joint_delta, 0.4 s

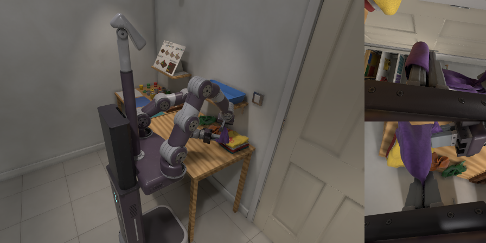R joints -5 27 -14 121 55 26 -84, 516 -69 285, 43 39 -81, -67 74 0, 7. L joints -13 57 16 108 -34 -87 -94, 532 -47 161, 68 -73 -7, 0 -9 100, 8. Torso joints 684. Base. Camera -328 -836 951, 48 72 -50, 84 -55 2

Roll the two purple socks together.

R500510510506548485447499 L500487524483499505159493 B500500500
